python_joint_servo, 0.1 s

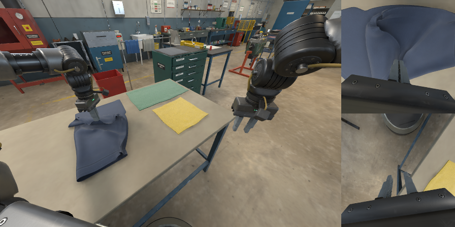R joints 131 24 -115 112 -70 32 -4, 476 -182 972, 0 0 -100, 1 100 0, 30. L joints 129 53 -136 93 -80 27 48, 482 486 892, -10 -3 -99, -95 -28 10, 2. Torso joints 586. Base. Head 12 40. Camera 133 18 1291, 75 16 -64, 21 -98 0
right.servo_j([2.290, 0.423, -2.004, 1.950, -1.222, 0.557, -0.078])
right.gripper.move(0.030)
left.servo_j([2.256, 0.918, -2.368, 1.615, -1.405, 0.464, 0.839])
left.gripper.move(0.002)
torso.move(0.586)
base.move(0.000, 0.000, 0.000)
head.move(0.209, 0.698)

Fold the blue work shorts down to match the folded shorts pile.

left.servo_j([2.282, 0.911, -2.359, 1.602, -1.408, 0.448, 0.824])
left.gripper.move(0.000)
head.move(0.211, 0.698)
